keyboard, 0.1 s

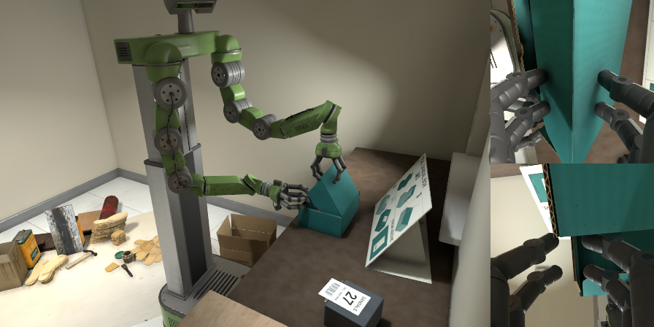R 199 645 1100, 83 1 -55, 55 -7 83, 21, tips 18 -20 146, 18 17 146, -18 19 146, -18 -19 146. L 293 573 1141, 4 100 -3, 82 -5 -56, 46, tips 18 31 146, 18 -31 146, -18 -30 146, -18 31 146. Base. Camera 768, -2 40 92, 100 5 0

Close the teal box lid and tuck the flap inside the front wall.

R> a16 r5 s9 i5 e3 l1 z3 L> a4 f5 w2 k2 l2 x15
